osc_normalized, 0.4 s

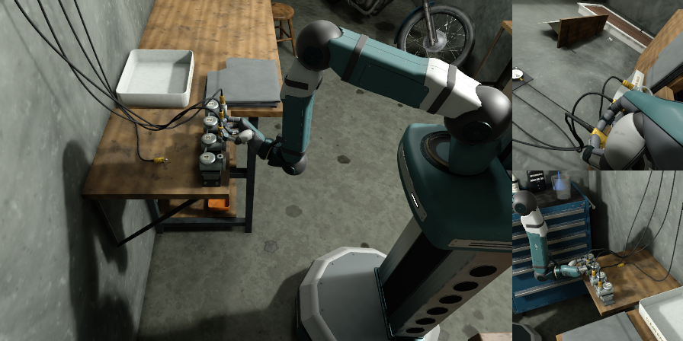R 602 -180 108, 94 27 20, 27 -96 4, 2, tips 19 35 105, 18 57 107, 7 46 62. Base. Camera 492 563 771, -1 -67 -74, -100 -4 4

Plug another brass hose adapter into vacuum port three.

[-0.001, 0.006, -0.007, -0.005, 0.002, 0.003, 1.00, 0.001, 0.048, -0.029, 0.009, -0.043, -0.036, 0.000, -0.006, 0.006, 0.000, 0.000, 0.000]
